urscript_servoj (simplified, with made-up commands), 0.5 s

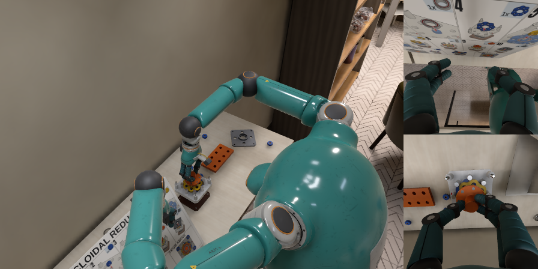R joints 99 29 -76 95 91 -87 -4, 410 38 147, 1 0 -100, 0 100 0, 16, tips 0 -18 145, 12 15 147, -12 16 147. L joints 130 102 -115 133 -74 79 -40, 313 322 219, -1 0 -100, 0 -100 0, 73, tips 0 46 146, 12 -44 147, -12 -45 147. Torso joints 473. Base. Camera -83 642 1082, 43 -59 -69, -82 -58 -2
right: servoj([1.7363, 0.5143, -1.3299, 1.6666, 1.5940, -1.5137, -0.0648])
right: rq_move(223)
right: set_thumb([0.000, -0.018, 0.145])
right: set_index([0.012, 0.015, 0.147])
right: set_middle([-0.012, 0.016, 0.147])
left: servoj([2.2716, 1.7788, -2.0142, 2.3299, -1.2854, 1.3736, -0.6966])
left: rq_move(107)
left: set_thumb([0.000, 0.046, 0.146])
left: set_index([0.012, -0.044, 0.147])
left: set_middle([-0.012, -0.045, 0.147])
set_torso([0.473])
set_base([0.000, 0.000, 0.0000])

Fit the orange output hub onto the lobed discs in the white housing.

right: servoj([1.7172, 0.5407, -1.3264, 1.7100, 1.5610, -1.4780, -0.0497])
right: rq_move(252)
right: set_thumb([0.000, -0.012, 0.144])
right: set_index([0.012, 0.011, 0.145])
right: set_middle([-0.012, 0.012, 0.145])
left: set_index([0.012, -0.045, 0.147])
left: set_middle([-0.012, -0.044, 0.147])
set_base([0.000, 0.000, 0.0001])
